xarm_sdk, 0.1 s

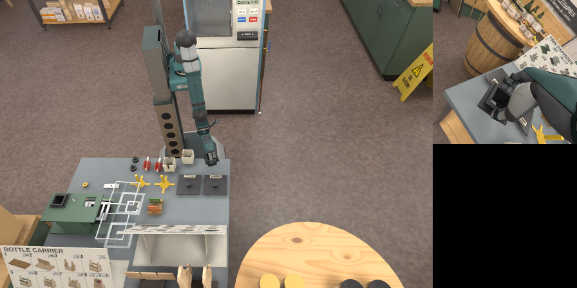R 158 -536 856, 0 -2 -100, 16 -99 2, 53, tips 15 13 124, 24 81 125, 7 82 125. Base. Camera 158 -1478 2067, 2 64 -76, 99 -9 -5
arm.set_servo_cartesian([157.7, -535.5, 855.9, 178.8, 0.3, 9.2])
arm.set_gripper_position(470)
arm.move_thumb(14.6, 13.1, 124.4)
arm.move_index(24.1, 80.8, 125.1)
arm.move_middle(6.7, 81.6, 124.7)
base.move(0.0, 0.0, 0.0)

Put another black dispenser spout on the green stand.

arm.set_servo_cartesian([157.4, -536.4, 857.3, 178.9, 0.5, 9.1])
arm.set_gripper_position(338)
arm.move_thumb(16.7, 33.6, 121.3)
arm.move_index(22.9, 69.0, 123.7)
arm.move_middle(6.4, 72.6, 123.0)
base.move(-0.2, 0.0, 0.0)
